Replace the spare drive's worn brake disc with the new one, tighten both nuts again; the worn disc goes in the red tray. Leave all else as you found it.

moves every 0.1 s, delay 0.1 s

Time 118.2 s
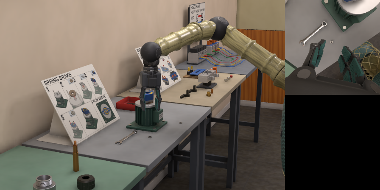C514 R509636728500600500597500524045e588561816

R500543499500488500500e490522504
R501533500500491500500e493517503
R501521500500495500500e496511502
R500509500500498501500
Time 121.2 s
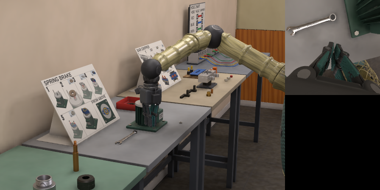C514 R508639727499600500579501561006e586565818

R501449509500479499500e510489505
R501452515501477500500e511491508
R501457524501476500500e513494513
R501464533500476500500e515498518
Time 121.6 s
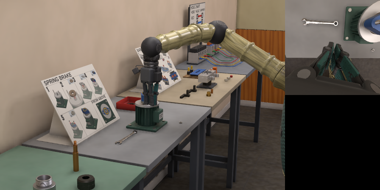C514 R509621733499600500557500582006e591561822

R501475542500476499500e517504524
R502485548501477499500e518508527
R502493550501479500500e518511528
R501497551500481500500e519513528
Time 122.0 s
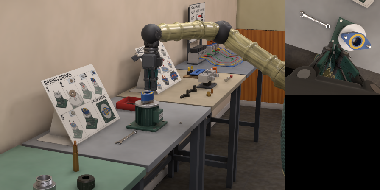C514 R509613754500600500526500597006e599564834

R501501550500481500500e518513526
R501502547501482500500e516513523
R501504537501484500500
R501507526501487500500
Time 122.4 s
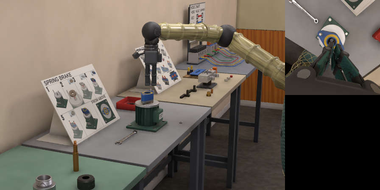C514 R509614774500600499499501600006e606570844

R501509515501492500500
R500510506500496500500
R500506501
R500502499
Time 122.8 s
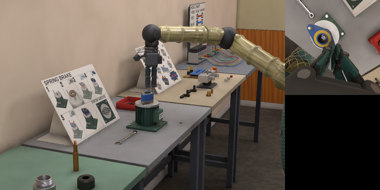C514 R509618778500600500491500600006e608572847

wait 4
R500500499
hold
hold
hold
R500501499501492500500
R500502499501484500500e497506501
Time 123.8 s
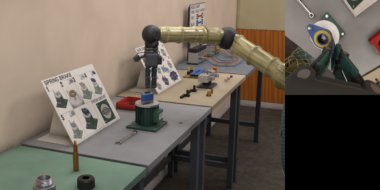C514 R509618778500600500486500599006e608572847

R500503499500484500500
R500504500500489500500
R500506500500494500500
R500506500
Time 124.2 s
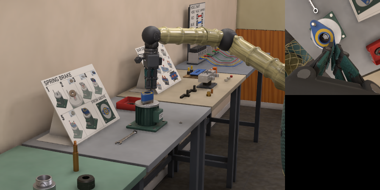C514 R509620778500600500469500595006e607575847

R500504500
hold
hold
R500502499500515500500
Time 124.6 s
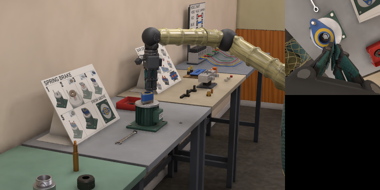C514 R509621778500600500471500596006e607575847

R500502499500531500500e502496499
R500502499500542500500
R500502499500549500500e503491498
R500502500500552500500
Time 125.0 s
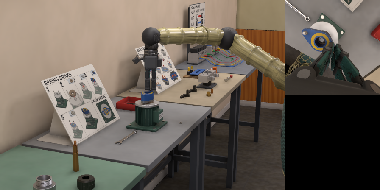C514 R509621778500600500526500597006e608572846

R500502500499553500500e504490498
R500502500500553500500
R500502500500553500500e504489496
R500502499500553500500
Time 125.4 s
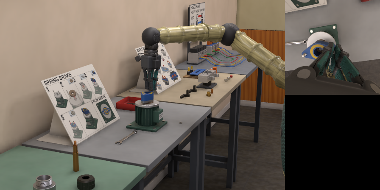C514 R509621778500600500592500540006e610566845

R500502499500553500500e504488496
R500502500500553500500
R500502500500553500500e504487495
R500502500500553500500
